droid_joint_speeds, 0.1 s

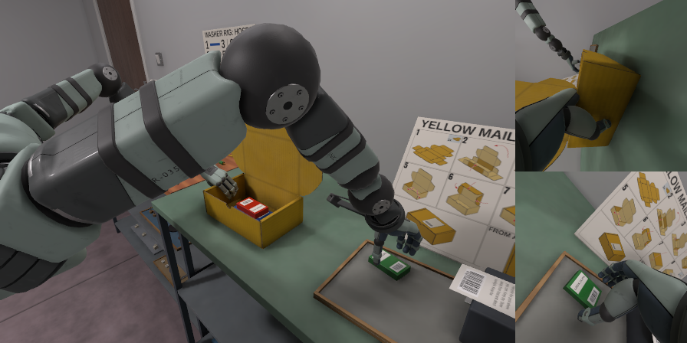R joints 125 30 9 87 14 1 -22, 602 -366 903, 0 0 -100, 98 -20 0, 63, tips 12 1 104, 18 77 105, 3 77 105, -10 77 102. L joints 115 29 15 98 -29 -10 -110, 534 121 878, 43 -18 -88, -2 98 -21, 3, tips 10 -34 102, 17 -49 105, 3 -50 105, -11 -52 102. Torso joints 728. Base. Camera 109 -563 1317, 57 71 -41, 76 -65 -6

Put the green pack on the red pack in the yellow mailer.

[-0.03, -0.01, 0.01, -0.02, 0.00, 0.00, 0.01, 0.21, 0.000, 0.000, 0.000, 0.000, 0.000, 0.000, 0.000, 0.000, 0.000, 0.000, 0.000, 0.000, -0.01, 0.00, 0.00, -0.01, 0.00, -0.01, 0.01, 1.00, 0.000, 0.000, 0.000, 0.000, 0.000, 0.000, 0.000, 0.000, 0.000, 0.000, 0.000, 0.000, 0.000, 0.000, 0.000, 0.00]
